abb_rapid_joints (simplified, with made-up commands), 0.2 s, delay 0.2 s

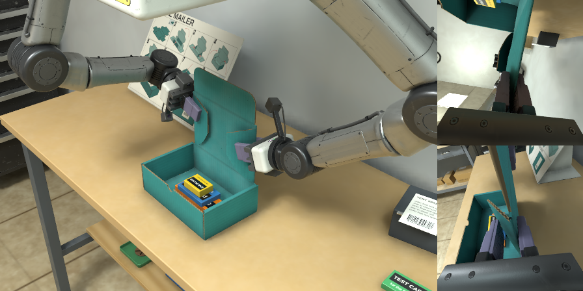R joints 36 43 -113 101 29 17 -4, 203 -64 165, -2 94 -34, 100 2 0, 24. L joints -26 5 2 104 76 -88 77, 210 116 180, -2 -94 -34, 100 -2 0, 8. Torso joints 691. Base. Camera -448 -766 773, 53 66 -53, 77 -63 0
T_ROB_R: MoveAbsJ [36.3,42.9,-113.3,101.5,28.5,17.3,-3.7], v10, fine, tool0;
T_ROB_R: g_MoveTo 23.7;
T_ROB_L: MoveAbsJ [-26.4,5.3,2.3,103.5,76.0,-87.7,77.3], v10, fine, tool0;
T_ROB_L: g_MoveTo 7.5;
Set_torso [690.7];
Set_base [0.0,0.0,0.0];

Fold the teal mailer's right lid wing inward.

T_ROB_R: MoveAbsJ [37.1,41.7,-113.1,100.7,28.8,17.0,-2.7], v30, fine, tool0;
T_ROB_R: g_MoveTo 6.2;
T_ROB_L: MoveAbsJ [-26.4,5.1,2.1,103.6,75.7,-87.4,77.4], v10, fine, tool0;
T_ROB_L: g_MoveTo 5.2;
